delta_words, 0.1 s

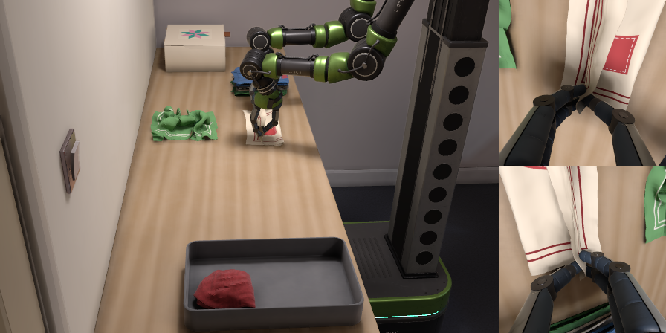R 40 873 1919, -29 95 -4, -95 -30 -5, 0, tips 0 -5 145, 12 3 147, -12 2 147. L 50 873 1703, -18 98 2, 98 18 10, 0, tips 0 5 146, 12 -4 146, -12 -5 148. Base. Camera 914, 1 51 86, 100 -1 0

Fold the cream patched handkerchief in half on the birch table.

R left 9 down 13 tipaway 1 tipright 3 open 26t500479500i500523500m500528500 L left 9 down 14 near 1 tipnear 2 cw 2 tipright 5 open 23t500521499i500480500m500481499 B500500500
